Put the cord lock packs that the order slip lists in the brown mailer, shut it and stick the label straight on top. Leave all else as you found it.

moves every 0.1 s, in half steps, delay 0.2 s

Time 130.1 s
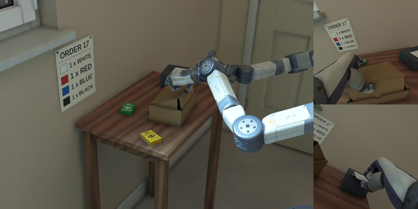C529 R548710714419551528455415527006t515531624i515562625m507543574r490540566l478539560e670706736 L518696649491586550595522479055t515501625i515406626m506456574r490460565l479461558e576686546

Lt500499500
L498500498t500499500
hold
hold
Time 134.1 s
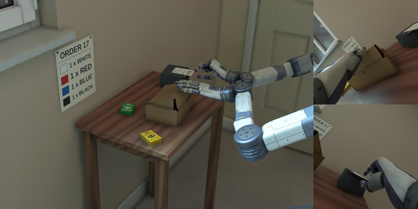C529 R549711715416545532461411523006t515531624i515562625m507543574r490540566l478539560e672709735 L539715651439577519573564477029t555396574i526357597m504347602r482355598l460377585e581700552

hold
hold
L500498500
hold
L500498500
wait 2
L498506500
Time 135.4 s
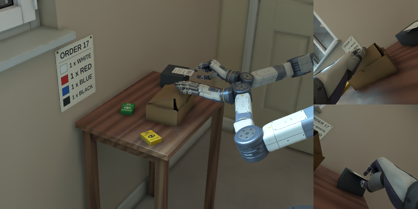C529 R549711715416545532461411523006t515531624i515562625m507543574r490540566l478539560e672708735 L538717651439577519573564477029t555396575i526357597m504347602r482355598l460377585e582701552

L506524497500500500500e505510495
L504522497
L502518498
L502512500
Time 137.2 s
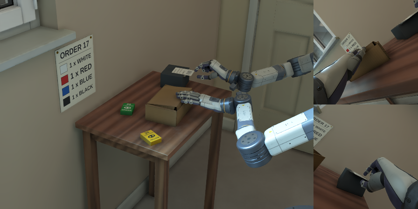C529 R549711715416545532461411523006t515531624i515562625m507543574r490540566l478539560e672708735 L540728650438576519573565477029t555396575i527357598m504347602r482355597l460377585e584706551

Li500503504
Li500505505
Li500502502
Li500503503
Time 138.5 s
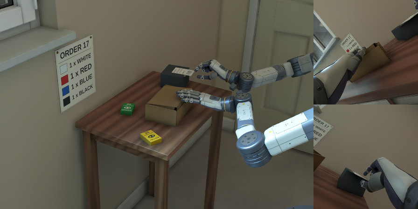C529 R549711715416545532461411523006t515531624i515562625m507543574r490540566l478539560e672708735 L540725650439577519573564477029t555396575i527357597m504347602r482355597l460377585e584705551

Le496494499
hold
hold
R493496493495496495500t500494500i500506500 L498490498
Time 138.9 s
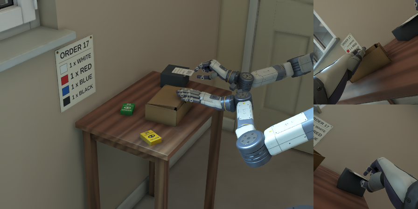C529 R549712715416545532461411523006t515531624i515562625m507543574r490540566l478539560e672709735 L540724650438576519573564477029t555396575i527357597m504347602r482355597l460377585e583704551

R487492484490490487500 L493478495502502498500
R481486471485486482500 L481460483505506495500
R477484457483482480500 L465450469509510493500
R473482443479480481500 L442442450514516488500e489454419
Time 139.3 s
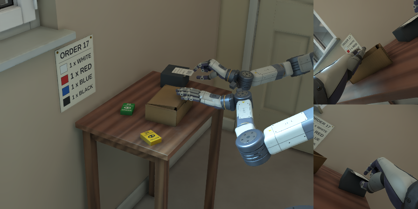C529 R547711713418551526455414526014t515526624i515567625m507543574r490540566l478539560e670706736 L539722649439577520573564477029t555396575i527357597m504347602r482355597l460377585e582702549

R472482440479480483500 L427444436518522485500e495444402
R470482436477478485500 L416440428522524482500e502440394
R469482434476476488500 L418442428522524482500e508440408
R469482432476476490500 L420442431522524482500
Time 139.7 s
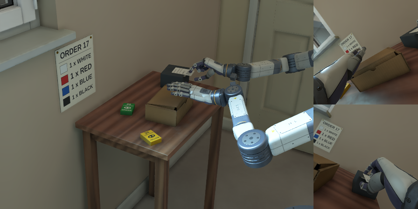C529 R542707701423563506441425530015t515525624i515568625m507543574r490540566l478539560e662704736 L527710639450579535576560474029t555396575i527357597m504347602r482355597l460377585e581692531

R472478438477478494500 L427448436520522483500
R478482447482482499500 L442460450516516487500
R482486462486488500500e477498494 L461472468511510492500
R491492479492494501500 L482488487505506495500
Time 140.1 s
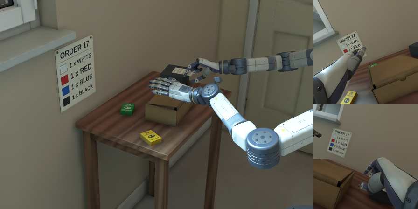C529 R536704687428567483432434531015t515525624i515568625m507543574r490540566l478539560e654703734 L512699626467578553578554469029t555396575i527357597m504347602r482355597l460377585e582679518

R497496494496498501500
L500500500500500500500
hold
hold
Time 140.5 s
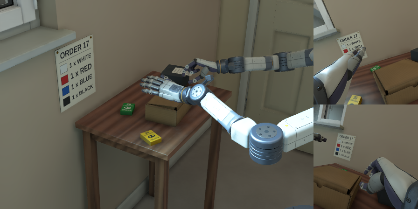C529 R534702682428566477431435532015t515525624i515568625m507543574r490540566l478539560e653702734 L508696624471577557579553468029t555396575i527357597m504347602r482355597l460377585e582677516

hold
hold
hold
L502502500
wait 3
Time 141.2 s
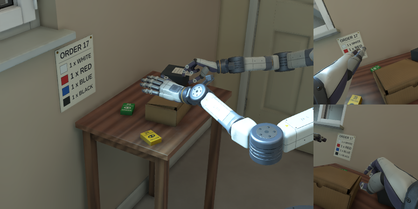C529 R534702683428566477431435532015t515525624i515568625m507543574r490540566l478539560e653702734 L509697624471577557579553468029t555396575i527357597m504347602r482355597l460377585e583677516

Lt503502501i499501502m500501501
Lt518518511i496509510m499521516r500509508l500501502
Lt522546529i492521519m499568522r502546523l501517513
Lt502575544i491530522m501600491r506590506l510560516
Lt459591541i493528517m502583460r507590467l518580486
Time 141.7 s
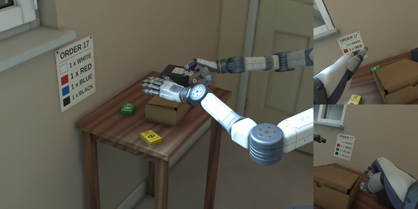C529 R534702683428566477431435532015t515525624i515568625m507543574r490540566l478539560e653702734 L509697624471577557579553468028t571412585i523365607m503372620r483369609l460381589e583677516

Lt444573523i496518509m504542451r505558450l515562462
Lt456543506i498509504m502510472l512525462
Lt476519497l506503483
Lt490509497r500500494l502500493
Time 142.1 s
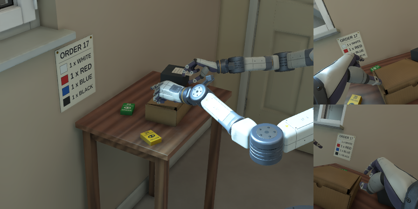C529 R534702683428566477431435532015t515525624i515568625m507543574r490540566l478539560e653702734 L509697624471577557579553468064t526504625i515393623m506456577r490460573l478461567e583677516

Lt494488500i500511502l501500496
Lt497485501i500517502
Lt499485501i500515501r500500499
Lt500488500i500511500
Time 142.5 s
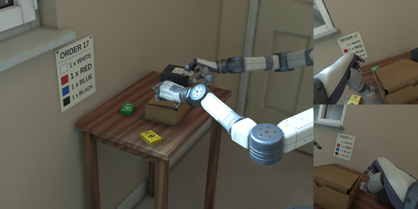C529 R534702683428566477431435532015t515525624i515568625m507543574r490540566l478539560e653702734 L509697624471577557579553468055t516500624i515404626m506456575r490460567l479461560e583677516

Lt500489500i500510500
Lt500488500i500511500
Lt500489500i500511500
Lt500491500i500512500
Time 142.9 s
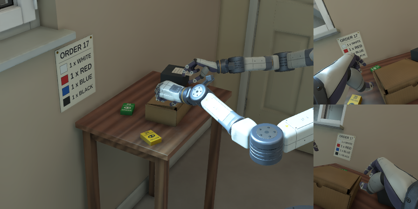C529 R534702683428566477431435532015t515525624i515568625m507543574r490540566l478539560e653702734 L509697624471577557579553468034t515486625i515419626m506456575r490460566l479461560e583677516

Lt500492500i500506500
Lt500498500i500506500
Lt500497500
Lt501493498i501511498m500500499r500500499l500500499
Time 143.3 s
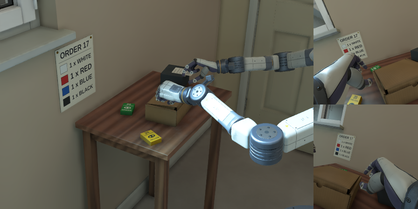C529 R534702683428566477431435532015t515525624i515568625m507543574r490540566l478539560e653702734 L509697624471577557579553468019t515477625i515429626m506456575r490460566l479461560e583677516

Lt500499500i500502500
Lt499500500i500499500
L500502502t499502501
R498504498 L501508504i499498500m500500501r500500501l500500501
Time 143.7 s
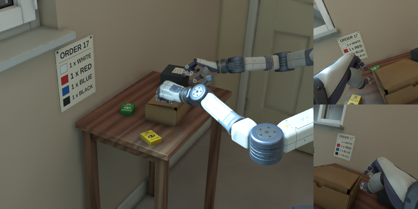C529 R534702683428566477431435532015t515525624i515568625m507543574r490540566l478539560e653702734 L509697624471577557579553468014t515474624i516434625m507456574r490460566l479461559e583677516

R497506496 L501514506
R497510492 L501520508
R497510492 L504524510
R497512492 L504526512
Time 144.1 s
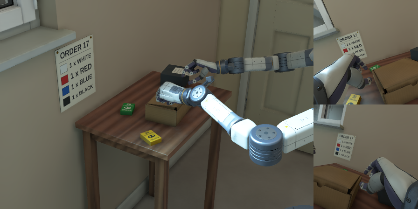C529 R534703682428566477431435532015t515525624i515568625m507543574r490540566l478539560e652703733 L509699625471577557579553468016t515475625i515432625m507456575r490460566l478461560e582679517

R497512492 L504526512
R497510492 L504526510
R497508494500498500500 L504524510
R497508496 L503518508
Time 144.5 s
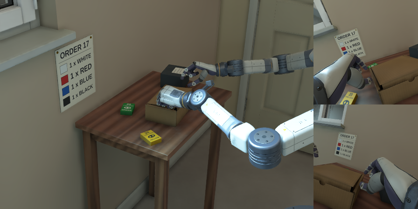C529 R533706680428566477431435532015t515525624i515568625m507543574r490540566l478539560e652705732 L510704627471577557579553468016t515475625i515432625m507456575r490460567l478461560e583683519

L503510506
R500502498
hold
hold
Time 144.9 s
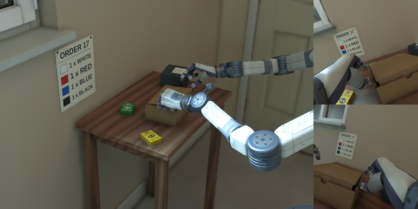C529 R533707680428566476430435531015t515525624i515568625m507543574r490540566l478539560e652706731 L510707628471577557579553468015t515474625i515432625m507456575r490460567l478461560e583685520

hold
R499500496 L503500504
R499500492 L505502505
R498500486500502500500 L508502511e499500504
R498500486 L508502511500500502500e499500504
R498500490 L505502509t501502500e499502504
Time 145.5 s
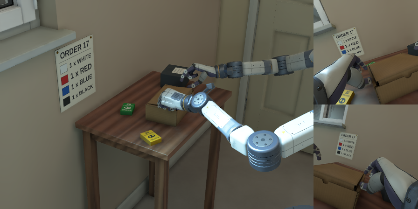C529 R533707679428566476430435531015t515526624i515568625m507543574r490540566l478539560e651706730 L511707629471577557579553468015t515474625i515432625m507456575r490460567l478461560e583686520

R499500494t502499501 L503502506e500504502
R497498496 L501500504e498500502
R498494498t503499501 L498496502t501504500e498498502
R498492498498500498500t504499500 L498492502t502504500
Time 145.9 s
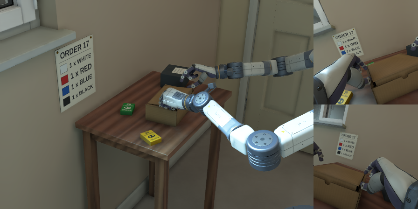C529 R533706677428566477431435532014t513526624i515568625m507543574r490540566l478539560e650707730 L512707630470577557578554468013t514473624i515432625m507456575r490460567l478461560e582686521

R498490500 L498490500
R501492504t505501500 L498492498
R504498510t505501500 L497498492t503502501
R509504521 L493506479t503501501
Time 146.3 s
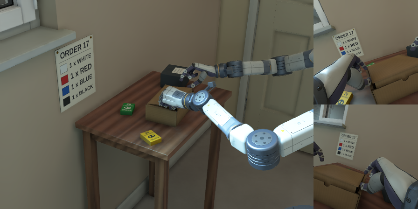C529 R532705677429566476430436532017t513524624i515568625m507543574r490540566l478539560e649706730 L512705630470577557578554468017t514476624i515432625m507456575r490460567l478461560e582684521

R515516528t501501500 L489514469t502500501
R514536522t498501500 L492534473t499498500
R509554509e524520496 L500554486
R506564499t498500500e519528489 L503564495
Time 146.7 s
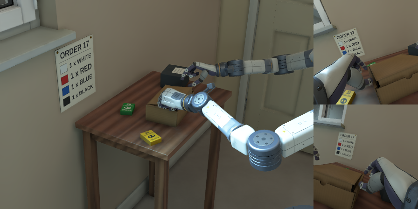C529 R535707681429566476430436532015t517525625i515568625m507543574r490540566l478539560e654706732 L510707626470577557578554468018t516477625i515432625m507456575r490460567l478461560e584685518

R503558493e512530484 L507558503
R498538488e503524483 L507538509t500499500
R496516486e496514486 L508516513
R496504488e493506491 L506504511
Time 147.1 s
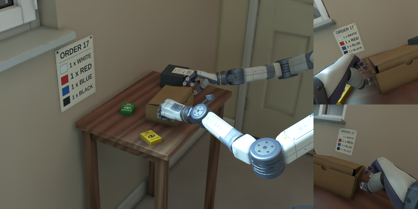C529 R536719681429566476430436533015t515526625i515568625m507543574r490540566l478539560e657712729 L511719625470577557578554468016t515476625i515432625m507456575r490460567l478461560e586693519

R497502492e495504495 L504502510
R497500494e496502499
hold
Rt502499500
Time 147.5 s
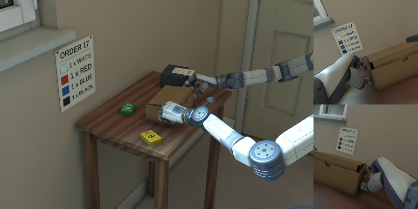C529 R535720679429566476430436532014t513526624i515568625m507543574r490540566l478539560e656712728 L512720627470577557578554469015t513474624i515432625m507456575r490460567l478461560e586694520

Rt503499500 Lt502501500
Lt503501500
R498496498500500498500 L503498504499502496500i501500500
R498490498497500492500t504499500 L501492504496502490500
R496482499494500487500i499500500 L499484504494500487500t504501500
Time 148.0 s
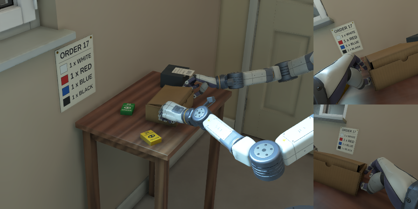C529 R535720679429566477430437532015t513526624i515568625m507543574r490540566l478539560e655712728 L512720627471577556579553468015t514474624i515432625m507456575r490460567l478461560e586694520

R496478499491500481500 L499478506493500481500
R494474499488500478500t505500501 L497474507492502477500
R492472499488498476500 L495472507490502475500
R492474501488498474500 L493474507488500474500t504500501
